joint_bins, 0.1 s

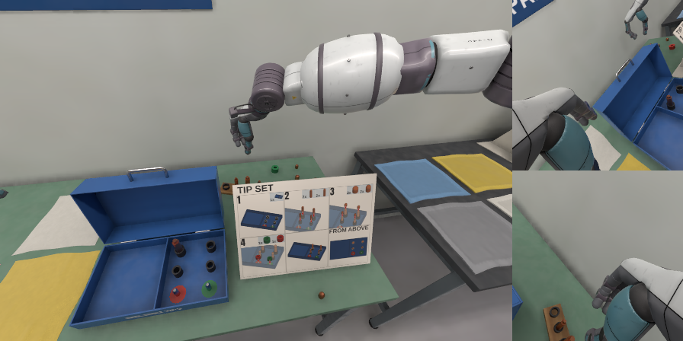R joints 130 40 -111 107 -111 53 -124, 760 -69 263, -1 -1 -100, 94 35 -1, 34, tips 21 30 153, 30 85 155, 6 85 154. L joints 79 110 -51 125 108 -51 -10, 487 496 356, 1 1 -100, -90 44 -1, 119, tips 22 14 152, 30 -130 154, 6 -130 154. Torso joints 479. Base. Head -10 42. Camera 199 -14 649, 73 -13 -67, -17 -98 0

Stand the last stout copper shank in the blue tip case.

122 127 125 125 123 122 128 74 128 128 128 128 128 128 128 128 128 128 127 128 128 128 128 128 255 128 128 128 128 128 128 128 128 128 128 128 128 128 128 128
